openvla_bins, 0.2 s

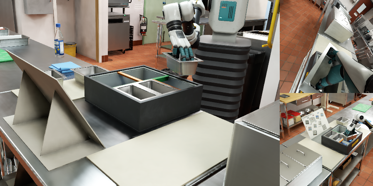R 177 -133 1219, -8 91 42, 40 41 -82, 94, tips 19 -2 126, 25 124 114, 4 91 125, -14 122 115, -19 34 62. Base. Camera 1395, 4 -94 -35

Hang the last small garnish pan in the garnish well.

127 131 125 129 128 128 255 128 128 128 128 128 128 128 128 128 128 128 128 128 128 128 129 128 128
